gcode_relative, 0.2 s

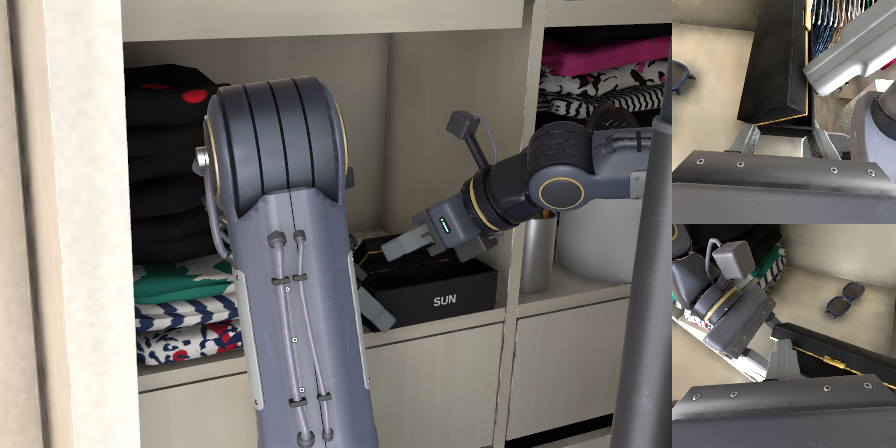R 404 -37 98, 71 41 -57, 50 -87 0, 0. L 426 -19 17, 1 -70 -71, -100 -1 0, 56. Camera -461 474 460, 85 -43 -32, -44 -90 3

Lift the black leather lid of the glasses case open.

T1 G91 G1 X16.6 Y0.3 Z10.0 A1.1 B-1.4 C-0.1 S0.2
T2 G91 G1 X0.0 Y0.1 Z0.0 A0.0 B0.0 C0.0 S45.8
